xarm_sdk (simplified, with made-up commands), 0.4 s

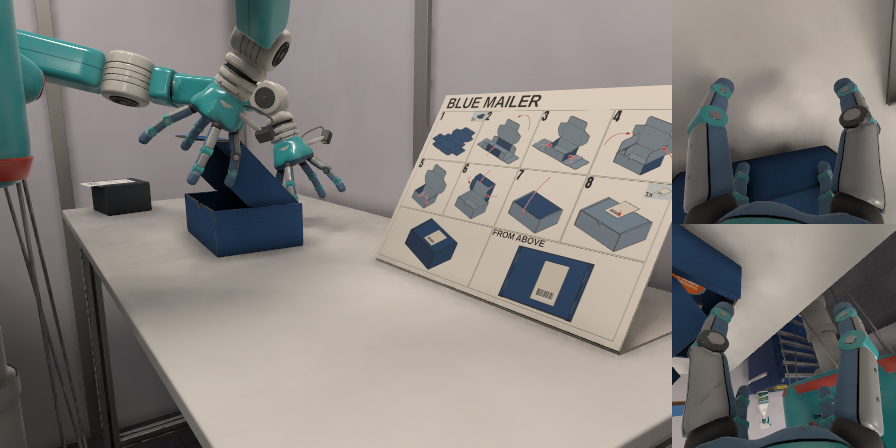R 342 -124 172, -45 37 -82, -86 8 51, 126, tips 0 -73 123, 73 0 123, 0 73 123, -72 0 123. L 611 -30 69, 23 -28 -93, 57 -74 36, 126, tips 0 73 123, 73 0 123, 0 -73 123, -72 0 124. Base. Camera 74 -947 244, 54 82 -21, 83 -55 -2
right.set_servo_cartesian([341.6, -123.6, 172.0, 148.2, 16.1, -105.2])
right.set_gripper_position(850)
right.move_thumb(0.0, -72.6, 123.0)
right.move_index(72.5, 0.0, 123.3)
right.move_middle(0.0, 72.8, 123.2)
right.move_ring(-72.1, 0.0, 123.4)
left.set_servo_cartesian([611.4, -30.4, 68.9, 158.7, -0.4, 37.9])
left.set_gripper_position(850)
left.move_thumb(0.0, 72.6, 122.9)
left.move_index(72.7, 0.0, 122.9)
left.move_middle(0.0, -73.0, 123.0)
left.move_ring(-72.1, 0.0, 123.7)
base.move(0.0, 0.0, 0.0)

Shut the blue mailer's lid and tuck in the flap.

right.set_servo_cartesian([349.4, -124.6, 134.1, 154.8, 16.9, -103.5])
right.set_gripper_position(847)
right.move_thumb(0.0, -71.8, 123.3)
right.move_index(72.3, 0.0, 123.0)
right.move_middle(0.0, 72.4, 123.3)
right.move_ring(-72.8, 0.0, 122.6)
left.set_servo_cartesian([611.7, -30.4, 68.5, 158.7, -0.5, 37.8])
left.move_thumb(0.0, 72.2, 122.9)
left.move_index(72.6, 0.0, 123.0)
left.move_middle(0.0, -72.3, 122.7)
left.move_ring(-72.7, 0.0, 123.1)
